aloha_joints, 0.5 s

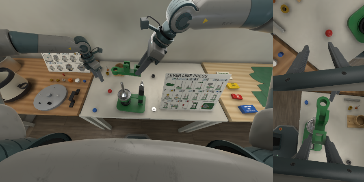R joints 105 33 -92 126 -80 61 8, 466 7 366, 4 45 -89, 100 -8 0, 36. L joints 100 51 -117 108 -89 70 20, 567 307 167, -1 -1 -100, -59 -81 1, 58. Torso joints 772. Base. Camera 126 4 703, 53 2 -85, 4 -100 0
[1.746, 0.884, -2.040, 1.891, -1.556, 1.221, 0.349, 0.45, 1.832, 0.583, -1.602, 2.202, -1.394, 1.069, 0.138, 0.28, 0.772, 0.000, 0.000, 0.000]

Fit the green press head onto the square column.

[1.589, 0.647, -1.986, 1.293, -1.435, 1.182, -0.036, 0.45, 1.805, 0.664, -1.615, 2.321, -1.449, 1.051, 0.185, 0.20, 0.768, 0.000, 0.000, 0.000]
